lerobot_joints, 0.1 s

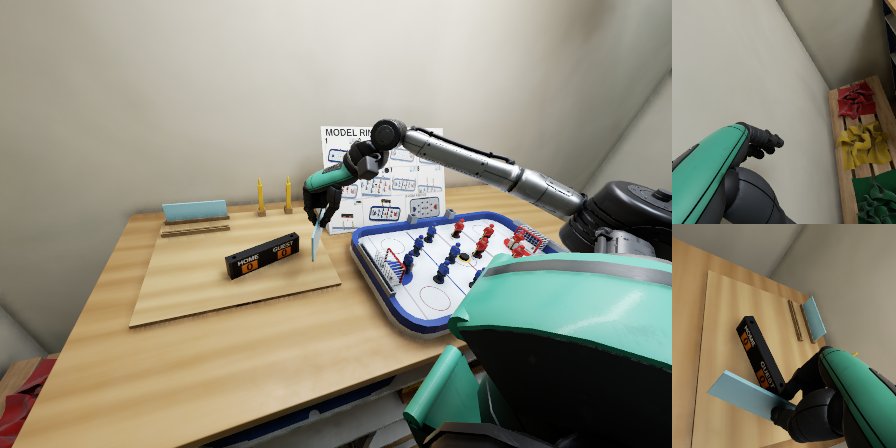R joints 96 98 -80 115 103 -61 -16, 442 -382 138, 0 0 -100, 86 51 0, 0, tips 15 41 124, 16 55 125, 7 45 63, -10 42 56, -22 42 51. L joints -35 61 86 126 89 -97 7, 314 463 233, 0 0 -100, -100 0 0, 96, tips 15 12 123, 21 -106 124, 4 -106 125, -13 -107 122, -28 -104 102. Torso joints 230. Base. Head -46 29. Camera 126 -65 439, 54 -63 -56, -71 -70 10
{"right_j1.pos": 95.7, "right_j2.pos": 98.0, "right_j3.pos": -80.1, "right_j4.pos": 114.8, "right_j5.pos": 102.6, "right_j6.pos": -60.7, "right_j7.pos": -15.7, "right_grip.pos": 0, "right_thumb_x.pos": 15.0, "right_thumb_y.pos": 41.5, "right_thumb_z.pos": 124.1, "right_index_x.pos": 16.2, "right_index_y.pos": 55.4, "right_index_z.pos": 124.9, "right_middle_x.pos": 6.6, "right_middle_y.pos": 45.0, "right_middle_z.pos": 62.7, "right_ring_x.pos": -10.5, "right_ring_y.pos": 42.1, "right_ring_z.pos": 56.4, "right_little_x.pos": -22.0, "right_little_y.pos": 41.6, "right_little_z.pos": 51.2, "left_j1.pos": -34.8, "left_j2.pos": 60.7, "left_j3.pos": 86.2, "left_j4.pos": 126.5, "left_j5.pos": 89.1, "left_j6.pos": -97.0, "left_j7.pos": 7.4, "left_grip.pos": 100, "left_thumb_x.pos": 15.0, "left_thumb_y.pos": 12.0, "left_thumb_z.pos": 123.1, "left_index_x.pos": 21.1, "left_index_y.pos": -105.7, "left_index_z.pos": 124.2, "left_middle_x.pos": 4.0, "left_middle_y.pos": -106.2, "left_middle_z.pos": 125.3, "left_ring_x.pos": -12.5, "left_ring_y.pos": -106.9, "left_ring_z.pos": 121.5, "left_little_x.pos": -28.2, "left_little_y.pos": -104.4, "left_little_z.pos": 102.2, "t1.pos": 230.0, "forward.pos": 0.0, "left.pos": 0.0, "turn_left.pos": 0.0, "pan.pos": -45.8, "tilt.pos": 28.7}

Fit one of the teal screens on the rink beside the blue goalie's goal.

{"right_j1.pos": 99.2, "right_j2.pos": 106.0, "right_j3.pos": -83.3, "right_j4.pos": 114.4, "right_j5.pos": 114.1, "right_j6.pos": -66.3, "right_j7.pos": -36.3, "right_grip.pos": 0, "right_thumb_x.pos": 16.1, "right_thumb_y.pos": 52.2, "right_thumb_z.pos": 120.2, "right_index_x.pos": 18.0, "right_index_y.pos": 45.2, "right_index_z.pos": 121.0, "right_middle_x.pos": 6.6, "right_middle_y.pos": 45.0, "right_middle_z.pos": 62.5, "right_ring_x.pos": -10.7, "right_ring_y.pos": 42.3, "right_ring_z.pos": 56.2, "right_little_x.pos": -21.3, "right_little_y.pos": 40.8, "right_little_z.pos": 51.7, "left_j1.pos": -34.7, "left_j2.pos": 60.9, "left_j3.pos": 86.5, "left_j4.pos": 126.4, "left_j5.pos": 89.3, "left_j6.pos": -97.2, "left_j7.pos": 7.4, "left_grip.pos": 100, "left_thumb_x.pos": 15.0, "left_thumb_y.pos": 12.0, "left_thumb_z.pos": 123.1, "left_index_x.pos": 21.1, "left_index_y.pos": -105.7, "left_index_z.pos": 124.2, "left_middle_x.pos": 4.0, "left_middle_y.pos": -106.2, "left_middle_z.pos": 125.3, "left_ring_x.pos": -12.5, "left_ring_y.pos": -106.9, "left_ring_z.pos": 121.5, "left_little_x.pos": -28.2, "left_little_y.pos": -104.4, "left_little_z.pos": 102.2, "t1.pos": 228.4, "forward.pos": 0.0, "left.pos": 0.1, "turn_left.pos": 0.0, "pan.pos": -45.6, "tilt.pos": 28.6}
